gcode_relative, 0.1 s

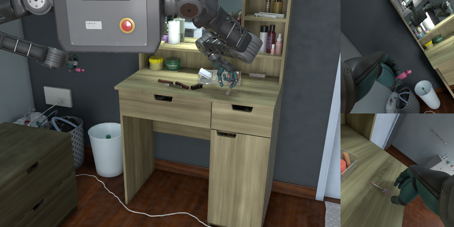R 491 -415 803, 0 -1 -100, -30 -96 1, 31, tips 15 24 124, 23 70 126, 6 70 125, -10 40 66. L 418 290 889, 54 0 -84, -84 1 -54, 10, tips 15 -34 125, 24 -59 125, 7 -59 125, -10 -43 56. Base. Camera -1292 -291 1417, 92 7 -40, 8 -100 0

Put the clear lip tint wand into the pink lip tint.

T1 G91 G1 X5.2 Y-3.1 Z-5.9 A0.0 B0.0 C0.4 S31.1
T2 G91 G1 X0.0 Y0.0 Z0.0 A0.0 B0.0 C0.0 S0.0
